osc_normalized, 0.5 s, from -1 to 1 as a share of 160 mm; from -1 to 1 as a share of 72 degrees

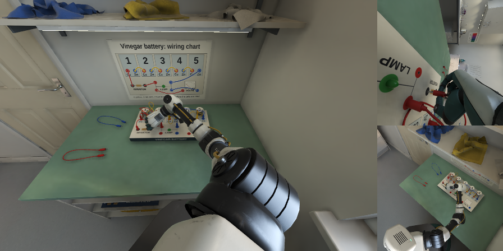R 573 -353 921, 73 13 -67, -18 98 0, 1, tips 17 34 106, 20 54 110, 7 46 63, -10 43 56, -22 42 51. Base. Head -52 45. Camera 51 -69 1483, 42 -55 -72, -79 -62 1

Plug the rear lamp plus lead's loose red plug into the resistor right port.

[0.055, 0.042, -0.033, 0.000, 0.000, 0.000, 1.00, 0.000, 0.000, 0.000, 0.000, 0.000, 0.000, 0.000, 0.000, 0.000, 0.000, 0.000, 0.000, 0.000, 0.000, 0.000, 0.000, 0.000, 0.000, 0.000, 0.000]
